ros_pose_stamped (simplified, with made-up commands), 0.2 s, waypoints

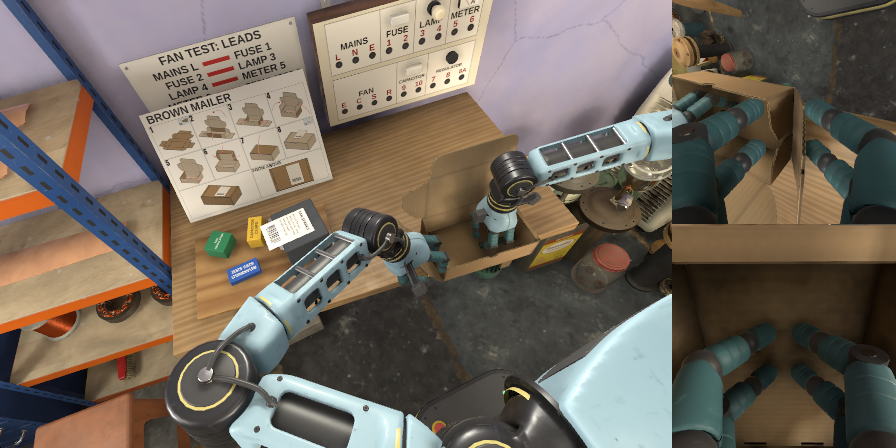R 420 -117 798, 0 0 -100, -99 14 0, 11, tips 19 -14 131, 19 13 131, -19 13 131, -19 -14 131. L 379 80 892, -7 -51 -86, 12 85 -51, 29, tips 19 23 131, 19 -23 131, -19 -23 131, -19 25 131. Base. Camera 110 311 1559, 56 -13 -82, -40 -91 -12
right_pose: {position: {x: 0.4197, y: -0.1170, z: 0.7977}, orientation: {x: 0.657, y: -0.754, z: 0.002, w: 0.000}}
right_gripper: {position: 0.0108}
right_thumb: {thumb_x: 0.0185, thumb_y: -0.0136, thumb_z: 0.1311}
right_index: {index_x: 0.0186, index_y: 0.0134, index_z: 0.1310}
right_middle: {middle_x: -0.0186, middle_y: 0.0134, middle_z: 0.1309}
right_ring: {ring_x: -0.0186, ring_y: -0.0136, ring_z: 0.1309}
left_pose: {position: {x: 0.3795, y: 0.0799, z: 0.8922}, orientation: {x: -0.070, y: -0.961, z: 0.265, w: 0.018}}
left_gripper: {position: 0.0294}
left_thumb: {thumb_x: 0.0186, thumb_y: 0.0229, thumb_z: 0.1311}
left_index: {index_x: 0.0186, index_y: -0.0227, index_z: 0.1314}
left_middle: {middle_x: -0.0186, middle_y: -0.0230, middle_z: 0.1309}
left_ring: {ring_x: -0.0186, ring_y: 0.0249, ring_z: 0.1313}
base: {forward: 0.0000, left: 0.0000, turn_left: 0.000}

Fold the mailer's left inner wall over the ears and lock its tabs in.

right_pose: {position: {x: 0.4195, y: -0.1176, z: 0.7885}, orientation: {x: 0.655, y: -0.755, z: 0.001, w: 0.002}}
right_gripper: {position: 0.0164}
right_thumb: {thumb_x: 0.0185, thumb_y: -0.0155, thumb_z: 0.1320}
right_index: {index_x: 0.0186, index_y: 0.0164, index_z: 0.1327}
right_middle: {middle_x: -0.0186, middle_y: 0.0174, middle_z: 0.1324}
right_ring: {ring_x: -0.0186, ring_y: -0.0177, ring_z: 0.1322}
left_pose: {position: {x: 0.3752, y: 0.0405, z: 0.9049}, orientation: {x: -0.067, y: -0.984, z: 0.163, w: 0.010}}
left_gripper: {position: 0.0290}
left_thumb: {thumb_x: 0.0186, thumb_y: 0.0221, thumb_z: 0.1311}
left_index: {index_x: 0.0186, index_y: -0.0218, index_z: 0.1313}
left_middle: {middle_x: -0.0186, middle_y: -0.0235, middle_z: 0.1308}
left_ring: {ring_x: -0.0186, ring_y: 0.0209, ring_z: 0.1303}
